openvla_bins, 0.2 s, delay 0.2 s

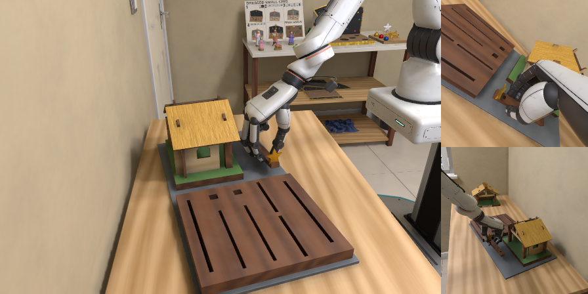R 126 15 961, 4 88 48, -95 18 -25, 19, tips 21 45 177, 34 85 178, 9 85 178, -14 58 81, -31 58 74. Base. Camera 533, -4 -88 -48

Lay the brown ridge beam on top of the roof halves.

128 128 128 128 128 128 8 128 128 128 128 128 128 128 128 128 128 129 128 128 129 128 128 128 128
